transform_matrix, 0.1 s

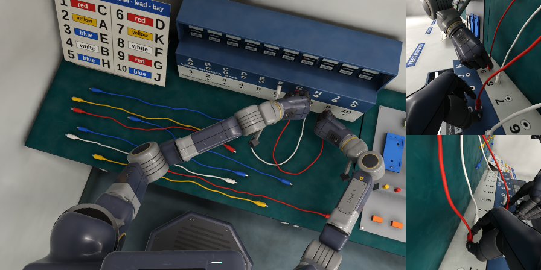R 628 -270 51, 83 4 -56, -2 100 4, 0, tips 13 36 124, 18 56 126, 7 45 63, -10 43 56, -22 42 51. L 630 -154 133, 83 -4 -55, 2 100 -4, 13, tips 15 -27 124, 15 -67 125, 6 -44 74, -10 -40 66, -21 -39 59. Base. Camera 149 -9 1148, 27 9 -96, 29 -96 -1
right matrix: -0.559 -0.021 0.829 0.628 0.018 0.999 0.037 -0.270 -0.829 0.036 -0.558 0.051; gripper: 0.000; thumb: 0.013 0.036 0.124; index: 0.018 0.056 0.126; middle: 0.007 0.045 0.063; ring: -0.010 0.043 0.056; little: -0.022 0.042 0.051
left matrix: -0.556 0.023 0.831 0.630 -0.016 0.999 -0.039 -0.154 -0.831 -0.035 -0.555 0.133; gripper: 0.013; thumb: 0.015 -0.027 0.124; index: 0.015 -0.067 0.125; middle: 0.006 -0.044 0.074; ring: -0.010 -0.040 0.066; little: -0.021 -0.039 0.059
base: 0.000 0.000 0.000

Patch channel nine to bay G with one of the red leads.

right matrix: -0.558 -0.021 0.830 0.630 0.017 0.999 0.037 -0.270 -0.830 0.035 -0.557 0.051; thumb: 0.020 0.064 0.111; index: 0.021 0.028 0.111
left matrix: -0.556 0.023 0.831 0.630 -0.017 0.999 -0.039 -0.153 -0.831 -0.035 -0.555 0.133; gripper: 0.012; thumb: 0.015 -0.028 0.124; index: 0.015 -0.066 0.125; middle: 0.006 -0.044 0.075
